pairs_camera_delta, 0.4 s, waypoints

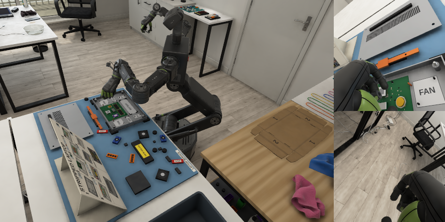R -180 -688 1986, -7 77 63, -82 31 -47, 17, tips 17 24 107, 17 70 108, 7 43 74, -10 40 66, -21 39 59. L -363 -84 1430, -8 77 64, 60 -47 64, 18, tips 17 -24 106, 17 -70 107, 6 -44 74, -10 -40 66, -21 -40 59. Base. Camera 954, 7 -77 -64

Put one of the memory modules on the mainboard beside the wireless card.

R: position x=+0 y=+0 z=+0 rotation rx=+0.0 ry=+0.0 rz=-0.1 grip=+1 thumb thumb_x=+0 thumb_y=+0 thumb_z=+1 index index_x=+1 index_y=-1 index_z=+0 middle middle_x=+0 middle_y=+0 middle_z=-1 ring ring_x=+0 ring_y=+0 ring_z=-1 little little_x=+1 little_y=+0 little_z=-1 | L: position x=+38 y=+59 z=-66 rotation rx=+1.9 ry=-20.4 rz=-17.7 grip=-1 thumb thumb_x=+0 thumb_y=+0 thumb_z=+0 index index_x=+0 index_y=+0 index_z=+0 middle middle_x=+0 middle_y=+0 middle_z=+0 little little_x=+0 little_y=+0 little_z=+0
